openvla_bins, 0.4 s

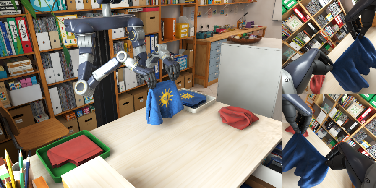R 67 -48 1237, 34 92 20, 80 -17 -57, 0, tips 15 38 125, 21 53 127, 3 53 126, -13 47 121, -28 49 109. L 192 -94 1336, 17 98 6, -33 0 94, 0, tips 15 -41 125, 22 -56 127, 4 -50 126, -13 -47 122, -28 -49 109. Base. Camera 717, -5 -92 -38

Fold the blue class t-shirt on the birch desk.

130 124 124 128 128 128 0 128 128 128 128 128 128 128 128 128 128 128 128 128 128 128 131 124 124 128 128 128 0 128 128 128 128 128 128 128 128 128 128 128 128 128 128 128 128 128 128
